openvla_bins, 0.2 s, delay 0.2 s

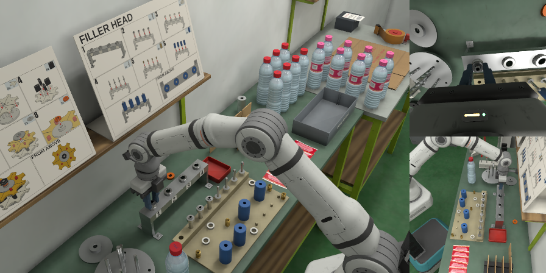R -165 204 1281, 1 78 63, 59 -51 62, 24. Base. Camera 1084, -1 -78 -63

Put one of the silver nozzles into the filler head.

128 128 128 128 128 128 93 128 128 128
